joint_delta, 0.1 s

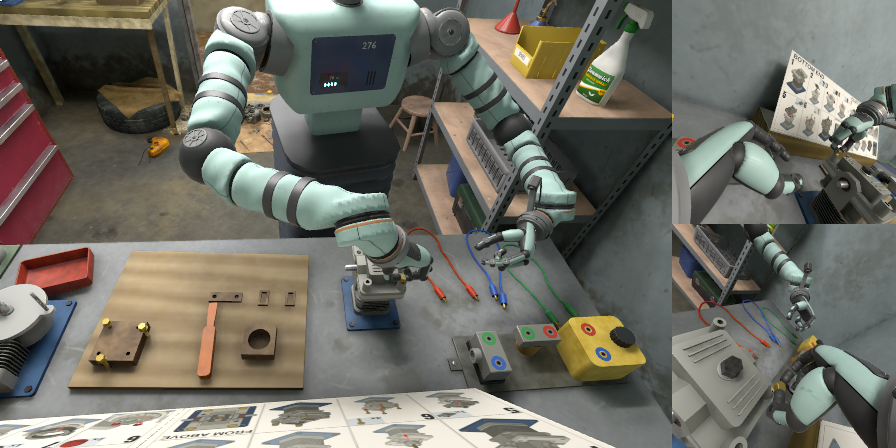R joints 74 36 -54 72 118 -80 -18, 561 -43 159, 0 0 -100, 11 99 0, 4, tips 15 28 90, 15 52 91, 5 36 62. L joints 34 43 -24 85 130 -50 24, 542 135 156, -20 -95 -26, -98 21 0, 12, tips 13 -22 104, 13 -56 105, 5 -37 62. Torso joints 258. Base. Camera 871 -292 678, -65 24 -72, 29 96 6

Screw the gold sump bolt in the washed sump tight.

R497517489539457537563497t499500500i500496500m500500500 L499501500503499501500501t500500500i500500500m500500500 B500500500
